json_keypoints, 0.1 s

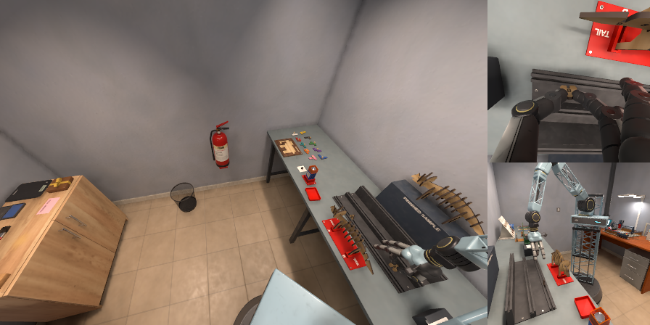R 573 -255 90, 6 6 -100, 61 79 8, 5, tips 0 -13 175, 30 99 175, 0 15 177, -30 100 174. Base. Camera 8 248 979, 59 39 -71, 55 -83 0
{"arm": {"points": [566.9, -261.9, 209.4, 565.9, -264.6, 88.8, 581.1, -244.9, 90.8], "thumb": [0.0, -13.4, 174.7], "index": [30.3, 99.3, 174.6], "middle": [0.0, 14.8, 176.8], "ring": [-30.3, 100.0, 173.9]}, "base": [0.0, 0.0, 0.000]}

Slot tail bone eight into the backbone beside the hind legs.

{"arm": {"points": [567.2, -255.5, 245.2, 567.2, -255.3, 124.8, 575.7, -237.3, 126.5], "thumb": [0.0, 10.1, 161.8], "index": [30.3, 96.9, 175.9], "middle": [0.0, -22.8, 155.3], "ring": [-30.3, 95.0, 175.9]}, "base": [0.2, 0.0, 0.000]}
